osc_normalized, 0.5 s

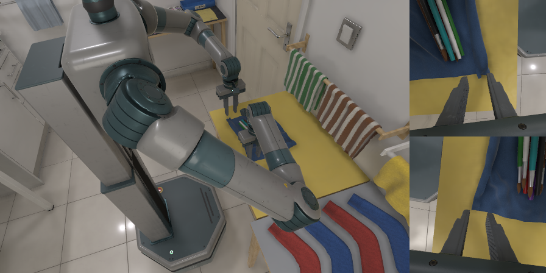R 425 -93 814, 0 -1 -100, 100 3 0, 30. L 430 185 826, 0 0 -100, -100 -6 0, 34. Base. Camera 132 -585 1641, 12 63 -77, 95 -30 -9

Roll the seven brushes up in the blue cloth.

[0.000, 0.006, -0.012, 0.000, 0.000, 0.000, 0.53, -0.022, 0.041, -0.030, -0.002, 0.000, -0.013, 0.47, 0.000, 0.000, 0.000]
